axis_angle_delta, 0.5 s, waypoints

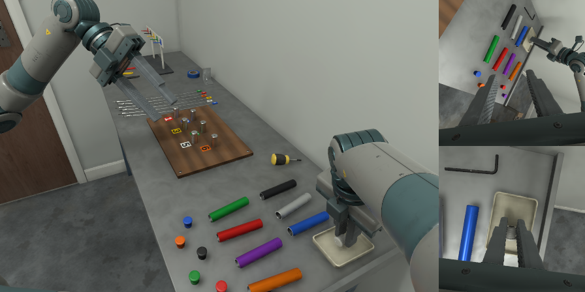R 529 -672 36, 20 -19 -96, -68 -73 0, 16. L 560 -244 254, -12 -75 -65, 12 -66 74, 50. Camera 98 -527 542, 76 25 -60, 32 -95 1

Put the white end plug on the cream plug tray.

right position: 0.1 0.0 -1.5; rotation: -0.02 -0.89 0.46 0.1; gripper: 3.6
left position: 0.0 0.0 0.0; rotation: -0.45 -0.09 -0.89 0.2
